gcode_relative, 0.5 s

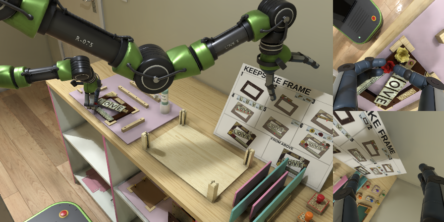R 721 -590 327, 61 -35 -71, 61 -36 71, 126, tips 0 -75 146, 12 74 147, -12 74 147. L 411 93 27, 0 0 -100, 77 63 0, 16, tips 0 17 128, 12 -13 131, -12 -17 130. Base. Camera -78 -876 769, 56 58 -60, 73 -69 1

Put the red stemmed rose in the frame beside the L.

T2 G91 G1 X0.0 Y0.0 Z0.0 A0.0 B0.0 C0.0 S22.3
T2 M100 (thumb) 0.0 11.6 4.2
T2 M100 (index) 0.0 -12.3 5.1
T2 M100 (middle) 0.0 -12.5 5.1
